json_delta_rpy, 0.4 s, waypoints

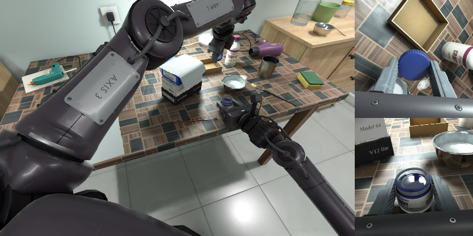R 626 76 26, 69 67 -28, 70 -72 0, 49. L 780 177 128, 46 9 -89, 89 -14 44, 43. Camera 126 35 474, 58 30 -76, 45 -89 0

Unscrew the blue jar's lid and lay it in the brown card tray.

{"right": {"position": {"x": -0.2, "y": 0.1, "z": -0.2}, "grip": 0.36}, "left": {"position": {"x": 51.2, "y": 32.9, "z": -22.8}, "rotation": {"roll": 23.7, "pitch": 2.5, "yaw": -34.8}, "grip": 0.30}}
